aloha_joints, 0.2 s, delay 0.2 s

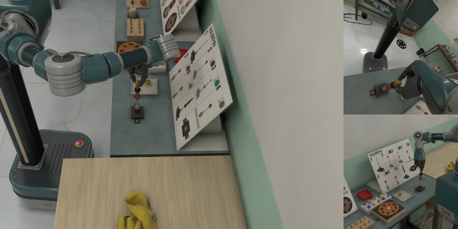R joints 112 44 -113 87 -39 94 74, 474 -161 174, 0 0 -100, -80 60 0, 4, tips 15 33 124, 16 59 125, 7 44 66, -10 40 57, -21 40 52. Torso joints 660. Base. Camera 560 -1099 1069, 4 66 -75, 100 4 8
[1.961, 0.772, -1.979, 1.510, -0.673, 1.643, 1.296, 0.04, 0.015, 0.033, 0.124, 0.016, 0.059, 0.125, 0.007, 0.044, 0.066, -0.010, 0.040, 0.057, -0.021, 0.040, 0.052, 0.660, 0.000, 0.000, 0.000]

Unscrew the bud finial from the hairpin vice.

[1.983, 0.566, -2.022, 1.498, -0.881, 1.943, 0.573, 0.00, 0.017, 0.050, 0.118, 0.019, 0.042, 0.119, 0.007, 0.044, 0.063, -0.011, 0.041, 0.057, -0.022, 0.042, 0.051, 0.660, 0.000, 0.000, 0.000]
